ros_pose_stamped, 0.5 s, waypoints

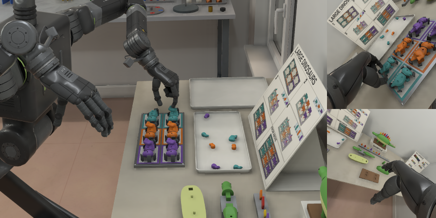R 355 -398 313, 0 0 -100, 100 0 0, 96, tips 15 -12 123, 21 106 124, 4 106 125, -13 107 122, -28 104 102. L 380 208 65, 2 -2 -100, -99 17 -2, 19, tips 15 -23 125, 15 -71 125, 6 -43 74, -9 -40 66, -22 -39 60. Base. Camera 779 -1266 827, -24 86 -46, 97 25 -4
right_pose: {position: {x: 0.3553, y: -0.3976, z: 0.3126}, orientation: {x: -0.707, y: -0.707, z: -0.001, w: 0.001}}
right_gripper: {position: 0.0960}
right_thumb: {thumb_x: 0.0150, thumb_y: -0.0120, thumb_z: 0.1231}
right_index: {index_x: 0.0211, index_y: 0.1056, index_z: 0.1242}
right_middle: {middle_x: 0.0040, middle_y: 0.1063, middle_z: 0.1253}
right_ring: {ring_x: -0.0125, ring_y: 0.1067, ring_z: 0.1216}
right_little: {little_x: -0.0281, little_y: 0.1044, little_z: 0.1022}
left_pose: {position: {x: 0.3796, y: 0.2081, z: 0.0649}, orientation: {x: 0.644, y: -0.765, z: 0.014, w: 0.001}}
left_gripper: {position: 0.0193}
left_thumb: {thumb_x: 0.0149, thumb_y: -0.0230, thumb_z: 0.1246}
left_index: {index_x: 0.0149, index_y: -0.0713, index_z: 0.1255}
left_middle: {middle_x: 0.0061, middle_y: -0.0433, middle_z: 0.0740}
left_ring: {ring_x: -0.0095, ring_y: -0.0401, ring_z: 0.0660}
left_little: {little_x: -0.0215, little_y: -0.0393, little_z: 0.0595}
base: {forward: 0.0000, left: 0.0000, turn_left: 0.000}

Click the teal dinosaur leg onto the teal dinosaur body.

right_pose: {position: {x: 0.3542, y: -0.3983, z: 0.3127}, orientation: {x: -0.707, y: -0.707, z: 0.000, w: 0.002}}
left_pose: {position: {x: 0.3781, y: 0.2076, z: 0.0561}, orientation: {x: 0.644, y: -0.765, z: 0.013, w: 0.002}}
left_gripper: {position: 0.0195}
left_thumb: {thumb_x: 0.0150, thumb_y: -0.0228, thumb_z: 0.1246}
left_index: {index_x: 0.0147, index_y: -0.0709, index_z: 0.1255}
left_middle: {middle_x: 0.0059, middle_y: -0.0437, middle_z: 0.0739}
left_ring: {ring_x: -0.0095, ring_y: -0.0401, ring_z: 0.0656}
left_little: {little_x: -0.0214, little_y: -0.0393, little_z: 0.0596}
base: {forward: 0.0000, left: -0.0001, turn_left: 0.000}
